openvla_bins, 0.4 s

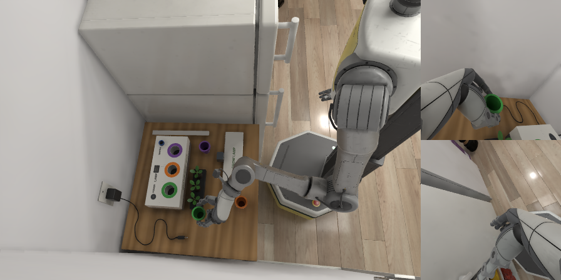R 557 -220 1374, -91 27 32, 27 -21 94, 104, tips 9 -10 133, 25 112 135, 7 113 135, -11 113 131. L -39 266 1000, -70 30 65, -5 -93 37, 28, tips 13 -19 134, 16 -79 135, 7 -48 68, -11 -47 60. Base. Camera 2046, -13 -38 -92

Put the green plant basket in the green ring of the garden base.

128 128 128 128 128 128 255 128 128 128 128 128 128 128 128 128 128 128 128 71 85 136 129 131 136 32 128 128 128 128 128 128 128 128 128 128 128 128 128 128 128
